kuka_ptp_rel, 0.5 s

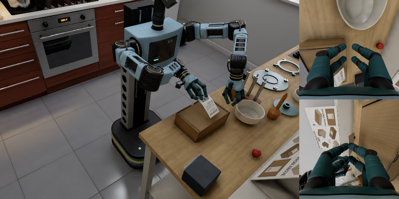R joints 97 11 -109 129 -159 108 116, 443 15 170, 95 3 -31, -31 -1 -95, 0, tips 19 -7 131, 19 5 131, -19 5 130, -19 -7 130. L joints 111 37 -107 96 -86 77 60, 544 145 154, 25 1 -97, 97 4 25, 12, tips 18 14 131, 19 -14 131, -19 -14 131, -19 14 131. Torso joints 604. Base. Camera 922 -755 906, -56 48 -67, 60 80 8

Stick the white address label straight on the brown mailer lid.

R: PTP_REL {A1 0.81, A2 -0.53, A3 -0.13, A4 -0.22, A5 0.86, A6 -0.04, A7 0.56}
R: GRIP(0.6)
L: PTP_REL {A1 0.24, A2 0.08, A3 0.00, A4 0.22, A5 -0.15, A6 0.14, A7 0.12}
L: GRIP(11.9)
SET_torso({t1 -1.7})
